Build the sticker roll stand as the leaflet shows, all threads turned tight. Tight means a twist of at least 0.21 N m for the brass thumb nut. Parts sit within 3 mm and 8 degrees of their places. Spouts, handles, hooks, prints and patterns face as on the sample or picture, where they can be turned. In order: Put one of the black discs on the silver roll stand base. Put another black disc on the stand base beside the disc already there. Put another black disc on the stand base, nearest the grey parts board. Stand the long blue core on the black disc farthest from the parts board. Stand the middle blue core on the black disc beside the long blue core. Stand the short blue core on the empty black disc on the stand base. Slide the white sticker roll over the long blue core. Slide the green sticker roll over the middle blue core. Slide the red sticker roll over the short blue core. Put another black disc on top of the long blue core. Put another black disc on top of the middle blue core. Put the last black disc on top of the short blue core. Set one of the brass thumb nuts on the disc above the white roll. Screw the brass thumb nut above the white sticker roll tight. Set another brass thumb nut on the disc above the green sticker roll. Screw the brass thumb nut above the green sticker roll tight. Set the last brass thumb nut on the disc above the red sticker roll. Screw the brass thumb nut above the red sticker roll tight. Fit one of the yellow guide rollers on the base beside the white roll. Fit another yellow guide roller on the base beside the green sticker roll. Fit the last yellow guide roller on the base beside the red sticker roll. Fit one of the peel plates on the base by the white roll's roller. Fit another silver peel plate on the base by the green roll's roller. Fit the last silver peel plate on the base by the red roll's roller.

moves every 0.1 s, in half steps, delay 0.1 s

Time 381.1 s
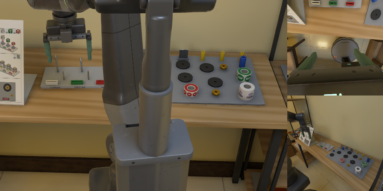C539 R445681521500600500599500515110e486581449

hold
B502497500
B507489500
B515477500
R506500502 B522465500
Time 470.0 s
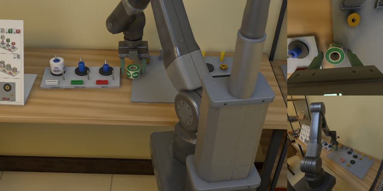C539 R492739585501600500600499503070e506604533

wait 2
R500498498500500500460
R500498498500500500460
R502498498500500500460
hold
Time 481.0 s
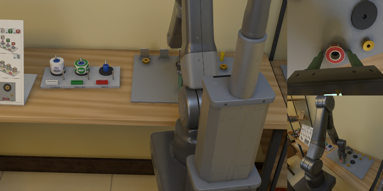C539 R546740558500600500595500469064e535594529

R500498500500500500460
R500498500500500500490
R500496498500500500490
R500492498500500500490
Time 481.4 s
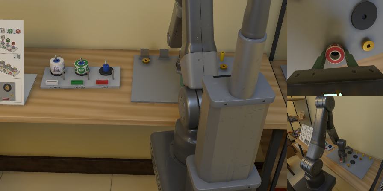C539 R546740558500600500595500469053e535594529

R498474500
R492450502502498500500
R473434508502494500500
R445430519500490500500
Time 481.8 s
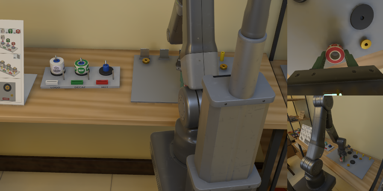C539 R545733559500600501595500470053e535589519

R418442529498488500500
R398464538500488500500
R385484543500486502500
R381496543500484502500
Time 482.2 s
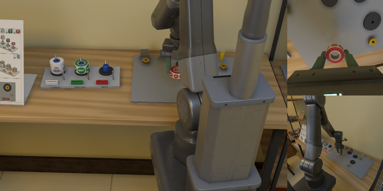C539 R527722566501600501598499478053e528588513

R383500543500484502500
R383500545500484502500
R383500545500484502500
R383500543500484500500
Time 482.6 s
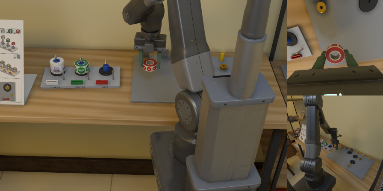C539 R502722575500600500599500490053e516593519

R383500543500484500500
R385498543500486502500
R398498538500490502500
R416498531500494502500
